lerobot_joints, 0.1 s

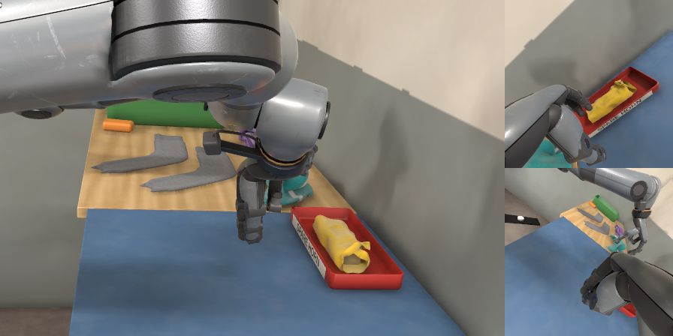R joints 96 68 -97 120 107 -33 -14, 512 -40 154, 1 1 -100, 25 97 1, 0, tips 16 43 122, 24 53 125, 6 51 125, -13 42 61. L joints 43 49 -31 94 49 -72 25, 687 235 152, 0 0 -100, -97 23 0, 66, tips 17 -5 124, 27 -88 125, 6 -89 124, -13 -40 66. Torso joints 623. Camera 182 -753 494, 39 87 -30, 92 -38 10
{"right_j1.pos": 96.4, "right_j2.pos": 68.3, "right_j3.pos": -97.3, "right_j4.pos": 120.2, "right_j5.pos": 107.4, "right_j6.pos": -32.8, "right_j7.pos": -13.5, "right_grip.pos": 0, "right_thumb_x.pos": 16.1, "right_thumb_y.pos": 42.8, "right_thumb_z.pos": 121.9, "right_index_x.pos": 24.0, "right_index_y.pos": 53.2, "right_index_z.pos": 125.3, "right_middle_x.pos": 5.6, "right_middle_y.pos": 50.7, "right_middle_z.pos": 125.2, "right_ring_x.pos": -13.4, "right_ring_y.pos": 41.7, "right_ring_z.pos": 60.8, "left_j1.pos": 42.9, "left_j2.pos": 48.9, "left_j3.pos": -31.2, "left_j4.pos": 94.3, "left_j5.pos": 48.7, "left_j6.pos": -71.6, "left_j7.pos": 24.6, "left_grip.pos": 69, "left_thumb_x.pos": 16.8, "left_thumb_y.pos": -5.4, "left_thumb_z.pos": 123.7, "left_index_x.pos": 27.3, "left_index_y.pos": -88.2, "left_index_z.pos": 124.6, "left_middle_x.pos": 5.6, "left_middle_y.pos": -88.6, "left_middle_z.pos": 124.2, "left_ring_x.pos": -13.1, "left_ring_y.pos": -40.1, "left_ring_z.pos": 66.4, "t1.pos": 623.3}

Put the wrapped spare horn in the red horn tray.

{"right_j1.pos": 96.4, "right_j2.pos": 68.2, "right_j3.pos": -97.3, "right_j4.pos": 120.1, "right_j5.pos": 107.5, "right_j6.pos": -32.9, "right_j7.pos": -13.6, "right_grip.pos": 0, "right_thumb_x.pos": 16.1, "right_thumb_y.pos": 44.0, "right_thumb_z.pos": 120.9, "right_index_x.pos": 24.0, "right_index_y.pos": 50.5, "right_index_z.pos": 124.4, "right_middle_x.pos": 5.6, "right_middle_y.pos": 48.1, "right_middle_z.pos": 124.0, "right_ring_x.pos": -13.4, "right_ring_y.pos": 41.7, "right_ring_z.pos": 60.9, "left_j1.pos": 40.3, "left_j2.pos": 52.1, "left_j3.pos": -28.4, "left_j4.pos": 99.1, "left_j5.pos": 50.9, "left_j6.pos": -73.7, "left_j7.pos": 24.9, "left_grip.pos": 69, "left_thumb_x.pos": 16.7, "left_thumb_y.pos": -5.5, "left_thumb_z.pos": 123.8, "left_index_x.pos": 27.7, "left_index_y.pos": -88.8, "left_index_z.pos": 125.2, "left_middle_x.pos": 5.6, "left_middle_y.pos": -88.1, "left_middle_z.pos": 124.7, "left_ring_x.pos": -13.5, "left_ring_y.pos": -40.4, "left_ring_z.pos": 65.7, "t1.pos": 623.3}
